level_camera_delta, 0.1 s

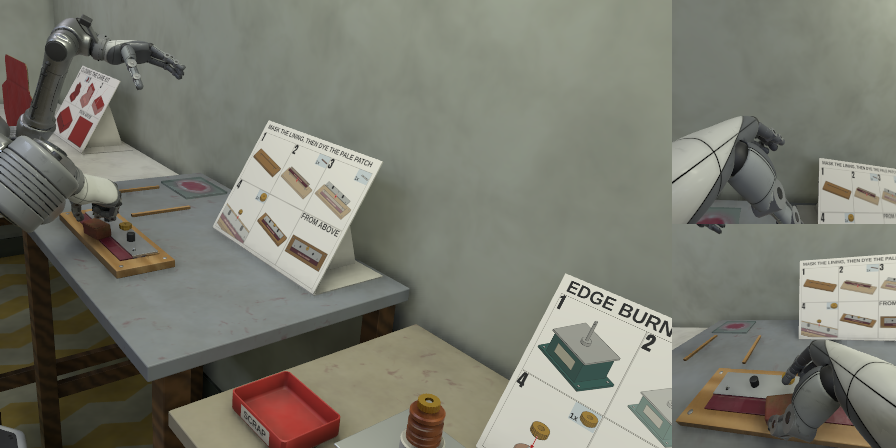R -488 485 1287, -30 80 52, 87 0 49, 30, tips 13 19 134, 16 83 135, 7 47 80, -11 43 71. L -420 211 1566, 72 56 -42, -63 26 -73, 104, tips 9 10 133, 25 -112 135, 7 -113 135, -11 -113 131. Camera 558, 3 34 94, 100 -9 0

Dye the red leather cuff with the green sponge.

R502500498500500500499t501501500i500500500r500500500 L500500500500500500500
